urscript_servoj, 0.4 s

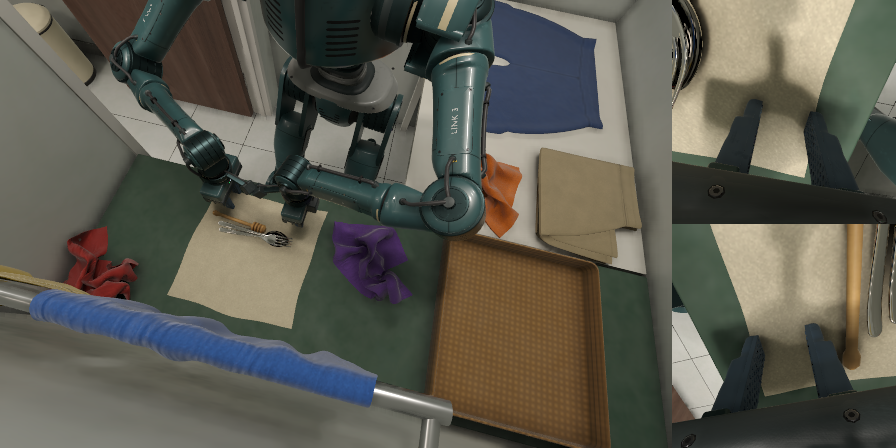R joints 39 35 -66 113 49 -96 -32, 356 -120 798, 0 0 -100, 99 15 0, 34. L joints 78 24 -114 112 68 -69 14, 324 61 794, -1 1 -100, -99 -16 1, 35. Torso joints 413. Base. Camera 577 235 1530, -34 -11 -93, -41 91 5
servoj([0.6748, 0.6046, -1.1494, 1.9686, 0.8553, -1.6775, -0.5622]) # right
rq_move(176) # right
servoj([1.3633, 0.4112, -1.9955, 1.9596, 1.1853, -1.1970, 0.2502]) # left
rq_move(173) # left
set_torso([0.413])
set_base([0.000, 0.000, 0.0000])

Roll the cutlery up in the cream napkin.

servoj([0.6714, 0.6043, -1.1518, 1.9623, 0.8509, -1.6705, -0.5653]) # right
servoj([1.3581, 0.4107, -1.9980, 1.9555, 1.1798, -1.1930, 0.2492]) # left
set_base([0.000, 0.000, 0.0001])
